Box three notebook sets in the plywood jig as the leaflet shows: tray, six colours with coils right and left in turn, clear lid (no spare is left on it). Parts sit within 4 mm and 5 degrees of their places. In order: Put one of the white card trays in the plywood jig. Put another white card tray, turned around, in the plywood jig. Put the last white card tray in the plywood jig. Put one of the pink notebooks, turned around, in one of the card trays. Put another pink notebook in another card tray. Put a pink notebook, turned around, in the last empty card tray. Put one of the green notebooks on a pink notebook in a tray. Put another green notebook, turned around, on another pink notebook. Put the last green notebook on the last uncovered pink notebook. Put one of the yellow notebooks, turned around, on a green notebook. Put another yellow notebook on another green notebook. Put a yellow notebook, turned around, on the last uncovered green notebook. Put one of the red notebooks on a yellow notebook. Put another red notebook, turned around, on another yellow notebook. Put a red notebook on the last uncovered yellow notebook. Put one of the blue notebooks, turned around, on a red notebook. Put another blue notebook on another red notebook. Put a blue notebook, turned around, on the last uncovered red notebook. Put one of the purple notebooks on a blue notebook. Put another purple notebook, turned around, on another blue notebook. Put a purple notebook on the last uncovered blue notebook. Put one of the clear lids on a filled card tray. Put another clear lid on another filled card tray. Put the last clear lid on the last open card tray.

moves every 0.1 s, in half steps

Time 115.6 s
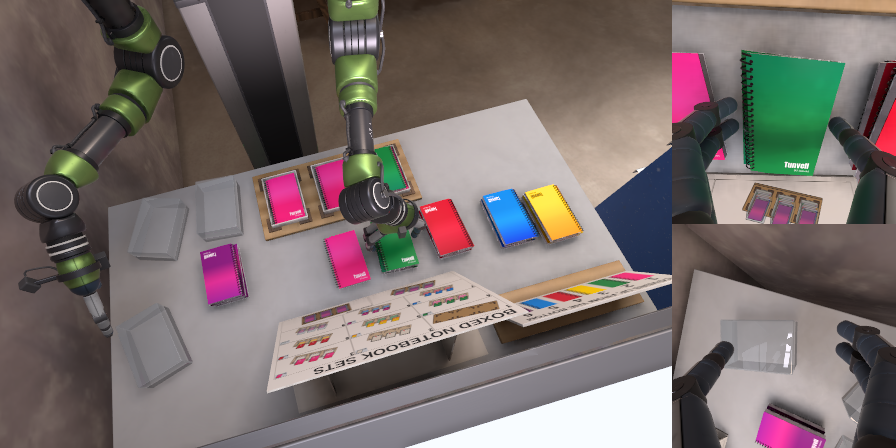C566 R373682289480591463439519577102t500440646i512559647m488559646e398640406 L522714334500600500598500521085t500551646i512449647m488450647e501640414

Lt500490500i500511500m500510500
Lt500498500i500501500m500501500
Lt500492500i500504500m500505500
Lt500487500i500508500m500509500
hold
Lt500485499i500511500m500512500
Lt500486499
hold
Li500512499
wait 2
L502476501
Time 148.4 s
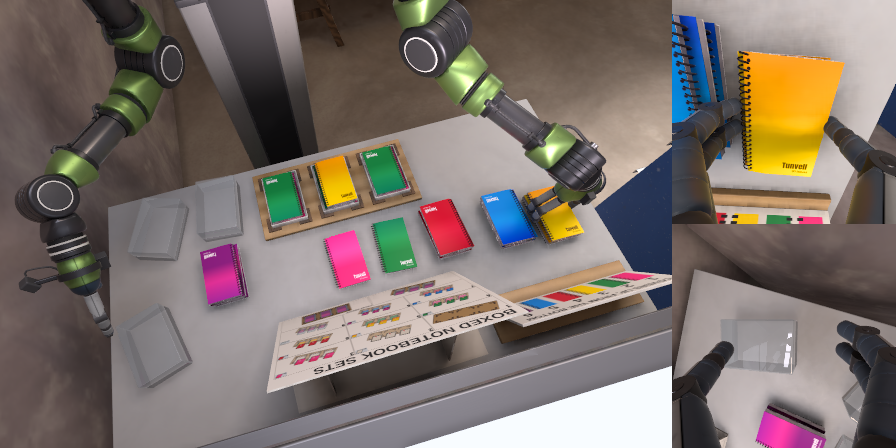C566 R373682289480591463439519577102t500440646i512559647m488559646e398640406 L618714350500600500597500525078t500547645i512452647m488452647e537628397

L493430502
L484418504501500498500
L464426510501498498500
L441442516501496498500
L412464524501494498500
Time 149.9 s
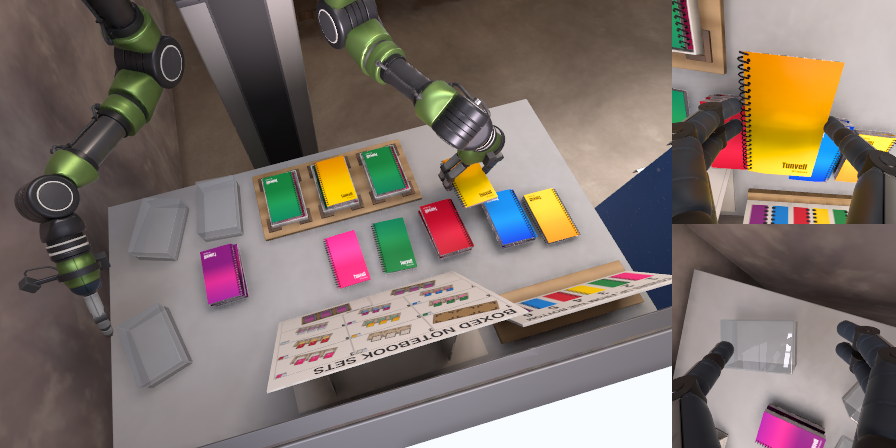C566 R373682289480591463439519577102t500440646i512559647m488559646e398640406 L562696366502600500595498532078t500547645i512452647m488452647e497640432

L370500552500500500500
L372500554500502500500
L372500554499504502500
L374500555499506504500
L380502555498506506500
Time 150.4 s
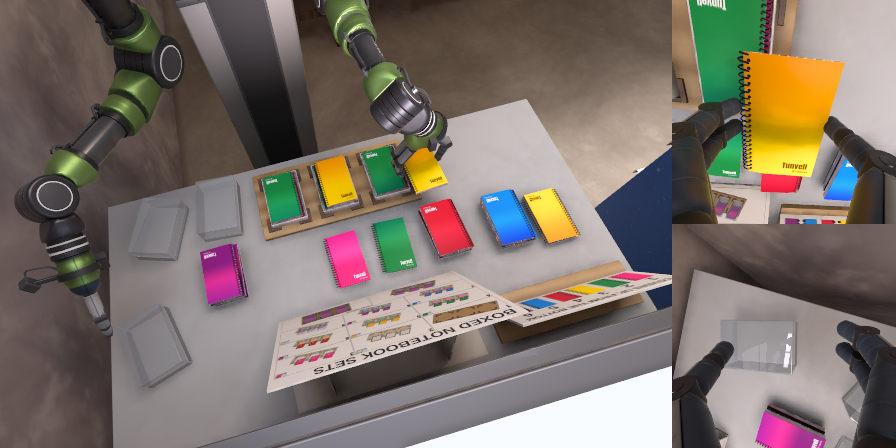C566 R373682289480591463439519577102t500440646i512559647m488559646e398640406 L536696376503600500595497530078t500547645i512452647m488452647e493636453

L398514549498506506500
L419528543498506506500
L445544530
L467550520
L485540510
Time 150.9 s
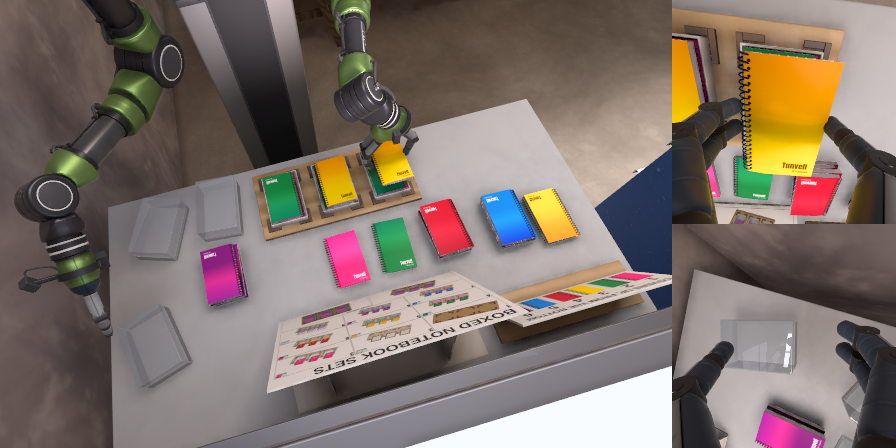C566 R373682289480591463439519577102t500440646i512559647m488559646e398640406 L520702383501600499596499527078t500547645i512452647m488452647e499633464

hold
hold
hold
hold
L501512498499502502500
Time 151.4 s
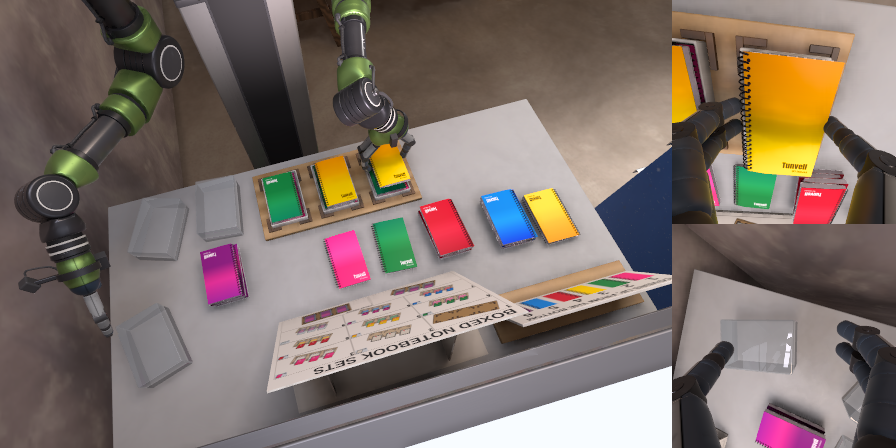C566 R373682289480591463439519577102t500440646i512559647m488559646e398640406 L519705384500600499596500527078t500547645i512452647m488452647e500632464

L499524496501502502500
L499530496
L499528496t500489500i500509500m500510500
L500518500t500496500i500503500m500503500
Lt500501500i500499500m500499500
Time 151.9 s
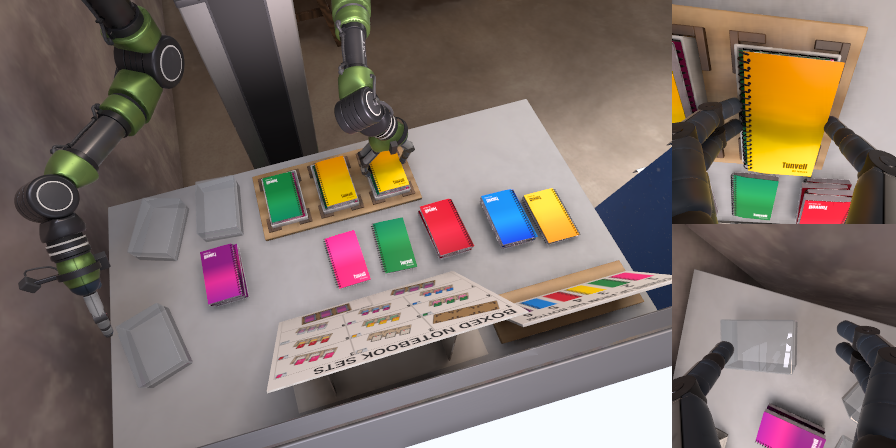C566 R373682289480591463439519577102t500440646i512559647m488559646e398640406 L519710383499600500597501526079t500547645i512451647m488451647e499633462

Lt500502500i500498500m500498500
Lt500503500i500497500m500497500
Lt500504500i500496500m500496500
Lt500507500i500495500m500495500
Lt500505500i500498500m500498500
hold
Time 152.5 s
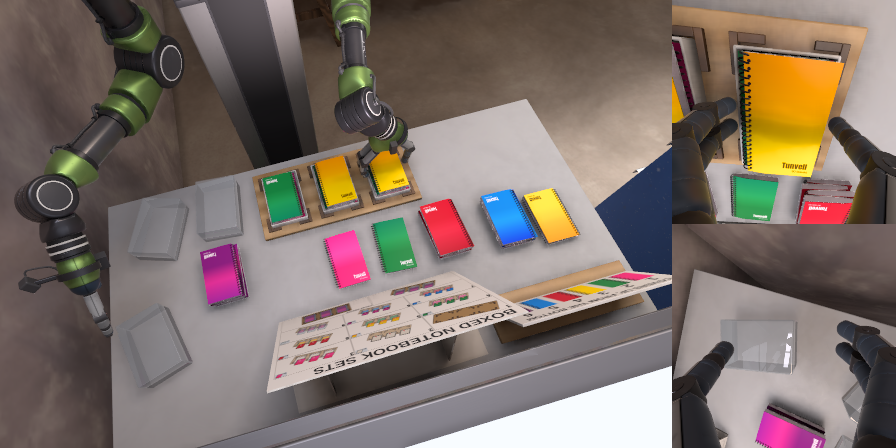C566 R373682289480591463439519577102t500440646i512559647m488559646e398640406 L519710383499600500597501526091t500555645i512446647m488446647e499633462

hold
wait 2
L500476500
L502452499
L512434495500498500500
L524430488501498498500t500503500i500497500m500497500
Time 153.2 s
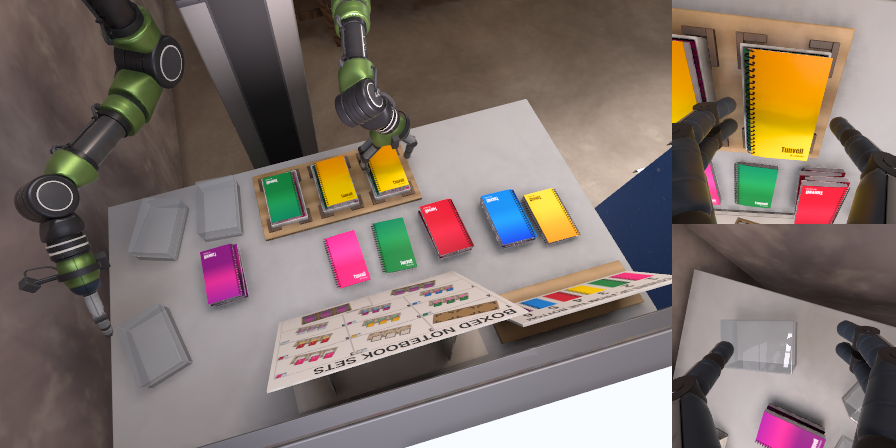C566 R373682289480591463439519577102t500440646i512559647m488559646e398640406 L520703383499600500596501526092t500555645i512446647m488446647e499633463

L548442479501496496500
L574460469503496497500
L598482464504494495500
L616494459
L625500457501496496500
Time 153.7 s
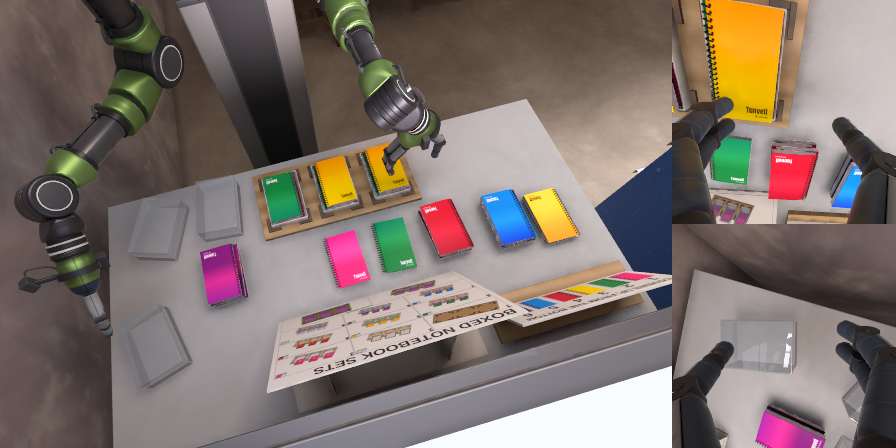C566 R373682289480591463439519577102t500440646i512559647m488559646e398640406 L534697377501600501596499529097t500558645i512444647m488443647e493636453

L629502456
L631502457501498498500
L633502458
L635502460
L635504460
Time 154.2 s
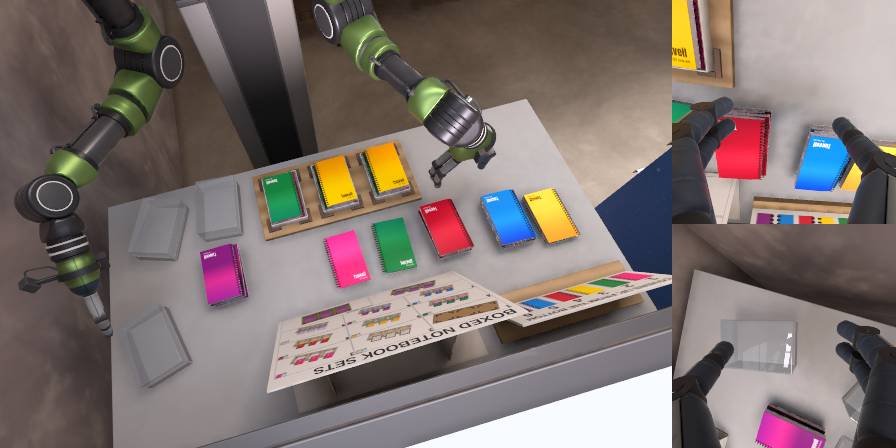C566 R373682288480591463439519577102t500440646i512559647m488559646e398640406 L564698367501600502595499530097t500558645i512444647m488443647e496640433

L633504464501502498500
L633504464
L635504466500504500500
L634504468498504499500
L634502468498504499500
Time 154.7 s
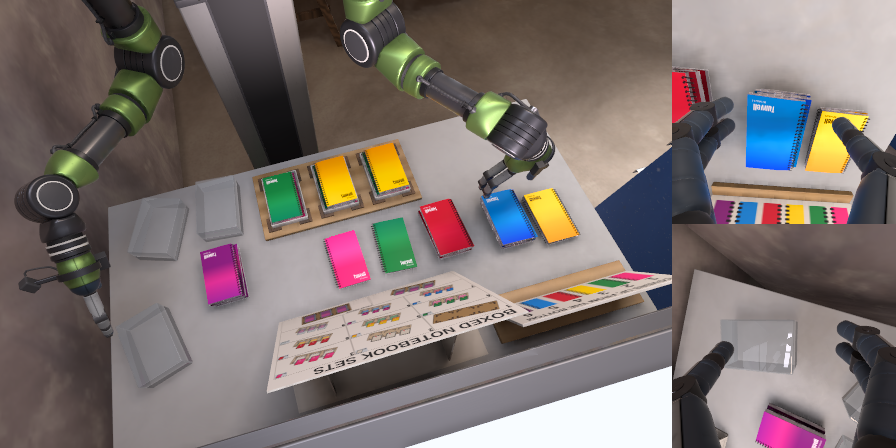C566 R373682288480591463439519577102t500440646i512559647m488559646e398640406 L588699361500600502596499529097t500558645i512444647m488443647e511640416

L632500470498504499500
L625502472498506499500
L611506476496506501500
L584516483
L555524489
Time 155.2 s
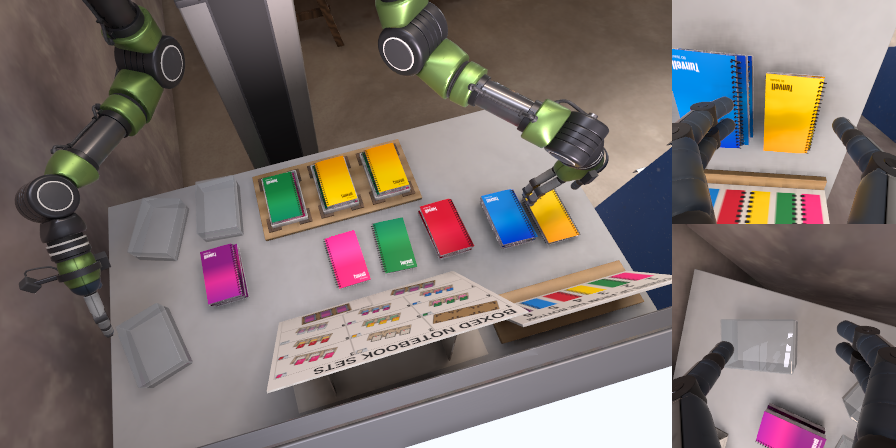C566 R373682289480591463439519577102t500440646i512559647m488559646e398640406 L614701355499600501597501525097t500558645i512444647m488443647e529634404

L528522496
hold
hold
hold
hold
L502508492
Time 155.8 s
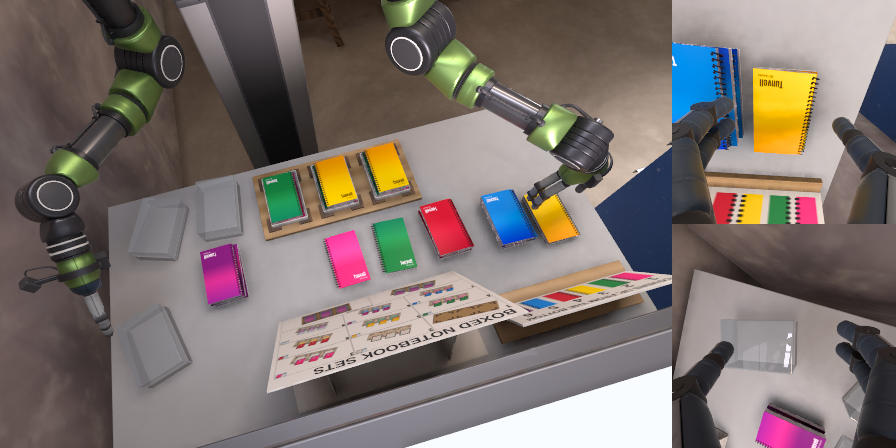C566 R373682289480591463439519577102t500440646i512559647m488559646e398640406 L616703354500600500597500525097t500558645i512444647m488443647e532632402

L507518483
L511532478
L510542480
L506548485
L502548492
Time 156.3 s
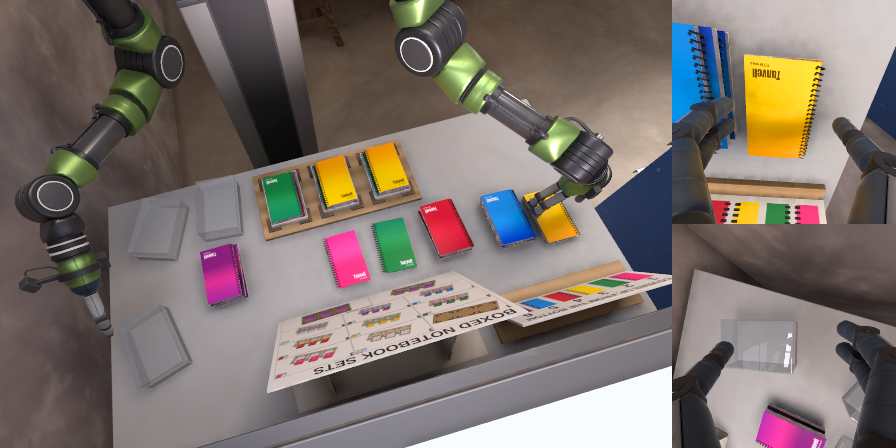C566 R373682289480591463439519577102t500440646i512559647m488559646e398640406 L618709351500600500597500525097t500558645i512444647m488443647e536629397

L501540496
L498530499
L498516501
hold
hold
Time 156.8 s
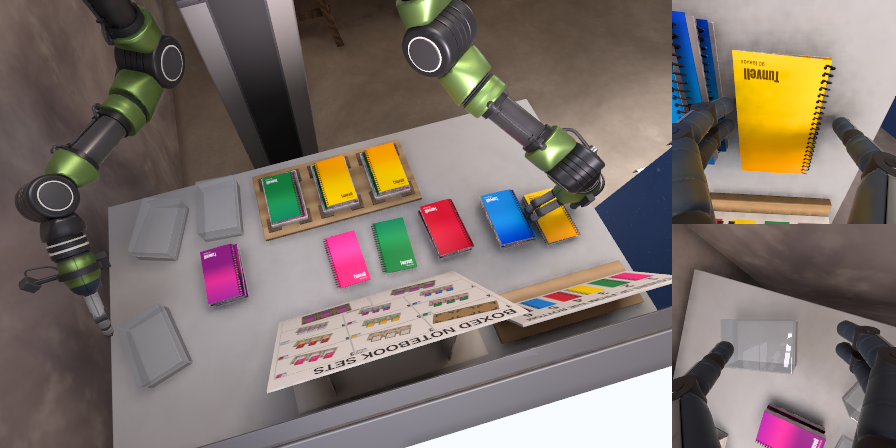C566 R373682289480591463439519577102t500440646i512559647m488559646e398640406 L618716350500600500597500525097t500558645i512444647m488443647e539627395

Lt500496500i500504500m500504500
Lt500488500i500511500m500512500
Lt500488500i500511500m500512500
Lt500488500i500511500m500512500
Lt500498500i500501500m500501500
Lt500493500i500504500m500505500
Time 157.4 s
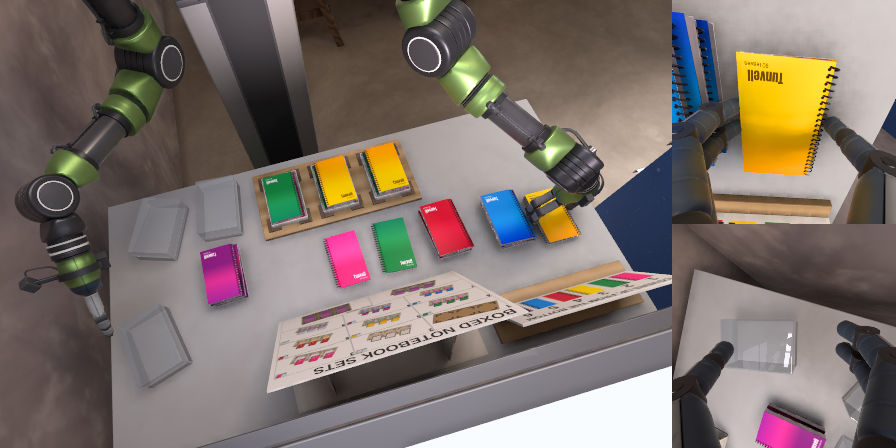C566 R373682289480591463439519577102t500440646i512559647m488559646e398640406 L618716350500600500597500525079t500548645i512452647m488452647e539627395

Lt500487500i500508500m500509500
Lt500486499i500510500m500510500
Lt500485499i500512500m500513500
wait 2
L499478502
L499456502
L498430501
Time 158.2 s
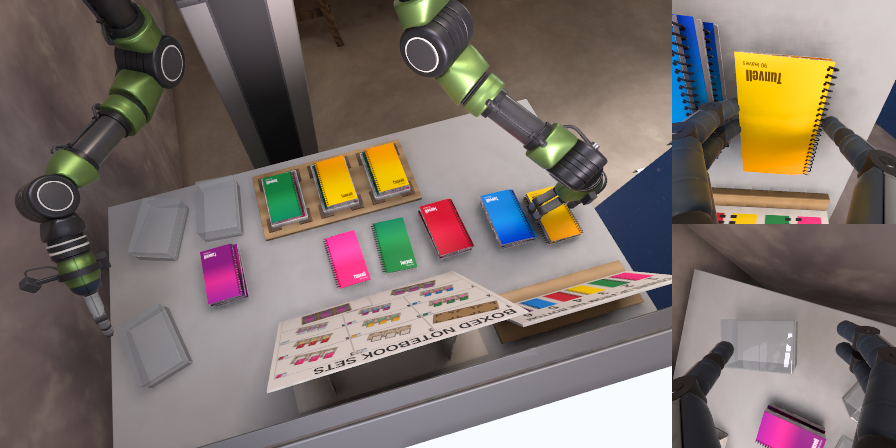C566 R373682289480591463439519577102t500440646i512559647m488559646e398640406 L618714350500600500597500525078t500547645i512452647m488452647e538628396

L491416502498494499500
L470418502497482503500
L447430503494464505500
L413452506491444508500
L388470507487424509500
